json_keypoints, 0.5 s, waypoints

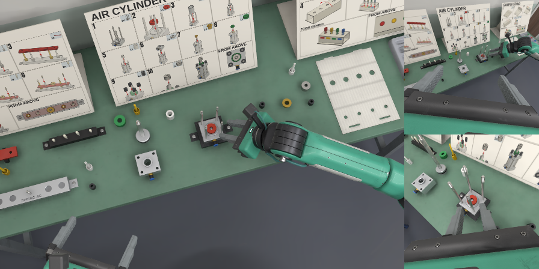R 667 -7 97, 51 50 -70, 70 -71 0, 32. L 450 320 403, 69 -45 -57, -55 -83 -1, 110. Camera 291 169 1373, 29 -8 -95, -28 -96 0
{"right": {"points": [605.6, -67.0, 181.1, 648.6, 11.3, 96.9, 684.8, -25.5, 97.1]}, "left": {"points": [367.2, 374.4, 470.7, 414.3, 266.2, 402.1, 485.9, 374.7, 403.4]}}

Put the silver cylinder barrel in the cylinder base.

{"right": {"points": [602.4, -72.4, 188.9, 643.8, 5.2, 103.3, 680.2, -31.3, 103.3]}, "left": {"points": [367.4, 374.5, 470.6, 414.6, 266.3, 402.0, 486.1, 374.9, 403.2]}}
